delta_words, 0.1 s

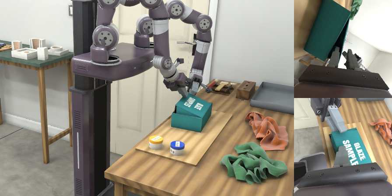R 199 530 1547, 53 75 39, 79 -28 -54, 0. L 248 552 1611, -18 18 -97, 28 -93 -23, 25. Base. Camera 660, 2 34 94, 100 -4 0

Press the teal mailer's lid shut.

R down 1 tipaway 0 L right 11 up 1 away 21 tipaway 0 close 1 B500500500
